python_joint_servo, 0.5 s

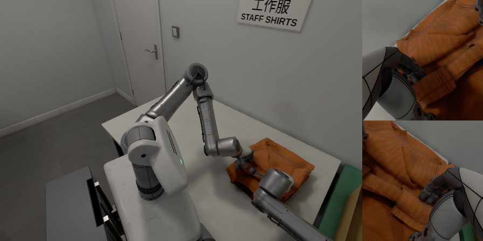R joints 67 56 -73 141 35 -91 95, 548 -117 67, 8 1 -100, 100 5 8, 65, tips 12 11 134, 25 91 135, 6 91 135, -12 92 131. L joints 109 45 -117 138 42 -74 134, 537 53 61, 8 1 -100, -99 -6 -8, 65, tips 12 -10 134, 25 -91 136, 6 -91 135, -12 -92 131. Torso joints 587. Base. Camera -3 -257 792, 40 67 -63, 85 -53 -2
right.servo_j([1.162, 0.983, -1.280, 2.456, 0.618, -1.590, 1.661])
right.gripper.move(0.065)
right.move_thumb(0.012, 0.011, 0.134)
right.move_index(0.025, 0.091, 0.135)
right.move_middle(0.006, 0.091, 0.135)
right.move_ring(-0.012, 0.092, 0.131)
left.servo_j([1.897, 0.785, -2.039, 2.415, 0.739, -1.293, 2.334])
left.gripper.move(0.065)
left.move_thumb(0.012, -0.010, 0.134)
left.move_index(0.025, -0.091, 0.136)
left.move_middle(0.006, -0.091, 0.135)
left.move_ring(-0.012, -0.092, 0.131)
torso.move(0.587)
base.move(0.000, 0.000, 0.000)

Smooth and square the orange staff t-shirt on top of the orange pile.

right.servo_j([1.156, 0.982, -1.283, 2.454, 0.609, -1.588, 1.661])
right.gripper.move(0.055)
right.move_thumb(0.013, 0.017, 0.134)
right.move_index(0.025, 0.086, 0.135)
right.move_middle(0.006, 0.087, 0.135)
right.move_ring(-0.012, 0.087, 0.131)
left.servo_j([1.889, 0.782, -2.041, 2.413, 0.730, -1.295, 2.336])
left.gripper.move(0.056)
left.move_thumb(0.013, -0.015, 0.134)
left.move_index(0.025, -0.087, 0.136)
left.move_middle(0.006, -0.087, 0.135)
left.move_ring(-0.011, -0.087, 0.131)
